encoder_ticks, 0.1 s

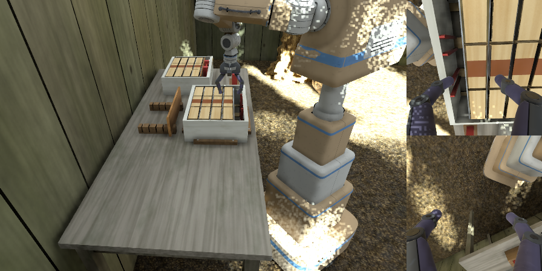R joints 108 46 -117 118 -72 4 52, 340 -309 236, 0 0 -100, -30 95 0, 111, tips 0 -64 147, 0 63 147. L joints 99 42 -122 113 -63 -5 31, 341 296 168, 1 0 -100, 61 79 0, 70, tips 0 43 146, 0 -43 147. Torso joints 632. Base. Camera -564 991 728, 70 -41 -58, -53 -84 -4
3280,2571,718,3392,1228,2098,2643,111,0,-64,147,0,63,147,3173,2523,661,3337,1332,1996,2405,70,0,43,146,0,-43,147,632,0,0,2048

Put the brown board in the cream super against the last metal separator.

3280,2570,719,3394,1227,2098,2645,110,0,-64,147,0,63,147,3172,2524,660,3338,1332,1994,2405,70,0,43,146,0,-43,147,632,-1,3,2045
